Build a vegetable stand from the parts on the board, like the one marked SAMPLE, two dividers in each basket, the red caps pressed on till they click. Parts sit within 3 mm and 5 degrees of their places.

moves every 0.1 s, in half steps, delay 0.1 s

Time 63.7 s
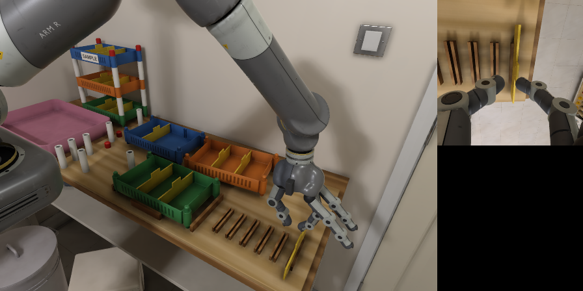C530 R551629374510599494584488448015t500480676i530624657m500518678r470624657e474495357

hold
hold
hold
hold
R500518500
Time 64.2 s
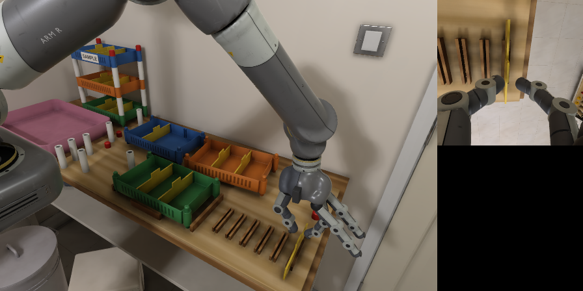C530 R552630372510599493584488448015t500480676i530624657m500518678r470624657e474495357

R500534500
R502538501
R504532499
R499524498
R500512500e505508495
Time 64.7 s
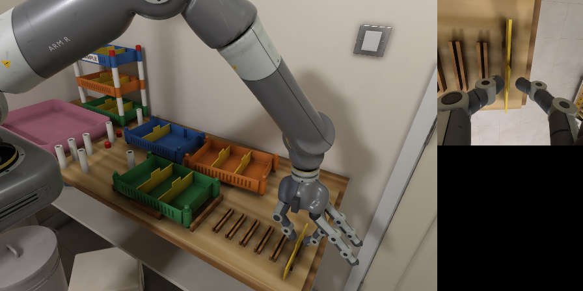C530 R553639372510599493584488447015t500480676i530624657m500518678r470624657e478501358

hold
R500502500
hold
Rt500505500m500495500
hold
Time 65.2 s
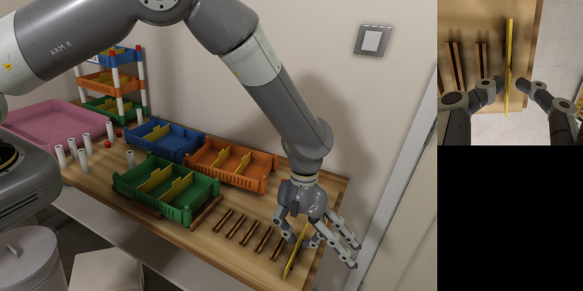C530 R553640372510599493584488448015t500480676i530624657m500518678r470624657e478502357

Rt500506500
Rt500506500m500495500
Rt500505500m500495500
Rt500506500m500495500
Rt500502499m500498499
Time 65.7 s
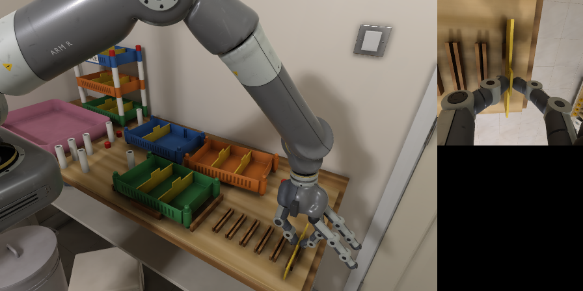C530 R553640372510599493584488448002t500487676i530624657m500512678r470624657e478502357

Rt500504498i500497503m500493497r500497503
Rt500505497i500493506m500490495r500493506
Ri500493506m500491496r500493506
Rt500506497i500492506m500491496r500492506
R500490500i500492506r500492506
